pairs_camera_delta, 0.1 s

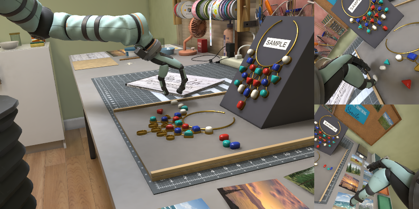R 20 -175 417, 7 95 30, 99 -4 -11, 81, tips 13 -10 103, 18 89 104, 3 90 105. L 45 -39 887, 7 95 30, -96 15 -22, 25, tips 13 -20 104, 18 -58 105, 3 -58 106. Camera 286, -7 -95 -30

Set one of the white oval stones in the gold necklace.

R: position x=+0 y=+0 z=+0 rotation rx=+0.0 ry=+0.0 rz=+0.1 | L: position x=+1 y=+11 z=+4 grip=+1 thumb thumb_x=+0 thumb_y=+0 thumb_z=+0 index index_x=+0 index_y=+0 index_z=+0 middle middle_x=+0 middle_y=+0 middle_z=+0
